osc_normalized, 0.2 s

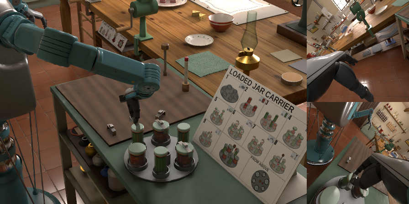R 259 -549 166, 1 0 -100, 37 93 1, 5, tips 15 32 124, 16 60 126, 7 45 62. L 435 333 137, 0 0 -100, -97 -23 0, 96, tips 15 12 123, 21 -106 124, 4 -106 125. Base. Camera -605 -1576 1036, 58 63 -52, 73 -68 -1

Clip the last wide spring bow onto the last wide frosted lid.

[-0.127, -0.177, -0.076, -0.003, 0.001, 0.130, 1.00, 0.000, 0.000, 0.000, 0.000, 0.000, 0.000, 0.000, 0.000, 0.000, 0.000, 0.000, 0.000, 0.000, 0.000, 0.000, -1.00, 0.000, 0.000, 0.000, 0.000, 0.000, 0.000, 0.000, 0.000, 0.000, 0.000, 0.000, 0.000]
